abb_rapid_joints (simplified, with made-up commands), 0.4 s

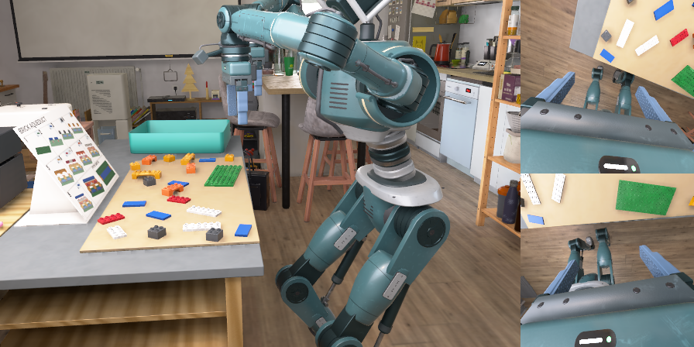R joints -13 135 42 129 -43 78 -123, 292 -199 322, 0 0 -100, 0 -100 0, 110. L joints 114 35 -91 106 -68 97 -108, 403 112 303, 0 0 -100, 0 -100 0, 110. Torso joints 385. Base. Camera 609 1182 487, -23 -93 -29, -97 24 -2
T_ROB_R: MoveAbsJ [-13.1,135.1,42.2,129.4,-42.5,77.8,-123.5], v10, fine, tool0;
T_ROB_R: g_MoveTo 110.0;
T_ROB_L: MoveAbsJ [113.9,34.7,-90.7,105.8,-67.5,96.9,-107.6], v10, fine, tool0;
T_ROB_L: g_MoveTo 110.0;
Set_torso [384.8];
Set_base [0.0,0.0,0.0];

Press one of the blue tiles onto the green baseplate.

T_ROB_R: MoveAbsJ [-12.6,134.8,42.2,129.8,-42.5,77.9,-123.3], v300, fine, tool0;
T_ROB_L: MoveAbsJ [114.1,34.8,-90.6,106.2,-67.4,96.9,-107.3], v150, fine, tool0;
Set_base [58.9,-7.8,5.9];
